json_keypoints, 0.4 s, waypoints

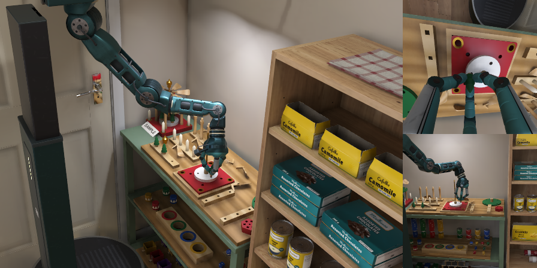R 452 -307 99, -1 14 -99, 36 92 13, 14, tips 0 -15 151, 13 7 152, -14 8 152. Base. Camera -426 -1694 1193, 44 75 -50, 87 -49 4
{"arm": {"points": [453.8, -324.1, 217.6, 445.9, -322.4, 96.7, 458.1, -291.1, 101.1], "thumb": [0.0, -15.1, 151.2], "index": [12.6, 7.3, 151.9], "middle": [-13.9, 8.0, 151.6]}, "base": [0.0, 0.0, 0.000]}

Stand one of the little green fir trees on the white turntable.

{"arm": {"points": [460.2, -315.5, 216.4, 454.7, -308.9, 96.3, 462.4, -290.6, 98.6], "thumb": [0.0, -8.8, 148.2], "index": [4.6, 2.7, 147.6], "middle": [-5.7, 2.0, 147.0]}}
